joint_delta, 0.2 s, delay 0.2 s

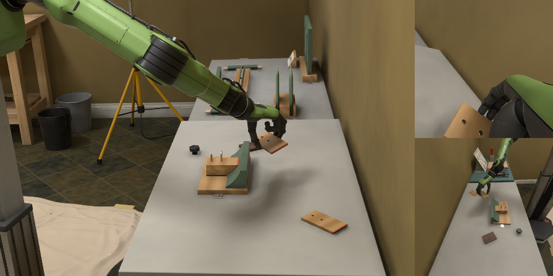R joints -26 61 81 -28 88, 381 -623 151, 23 -14 -96, 68 -69 26, 52, tips 14 10 125, 24 77 125, 6 78 125, -10 42 57. Torso joints 921. Base. Camera -1128 -934 771, 88 29 -37, 29 -96 -5

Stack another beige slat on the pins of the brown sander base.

R355662592634524485t500509500i500495499m500496499r500500500 T501 B500500500
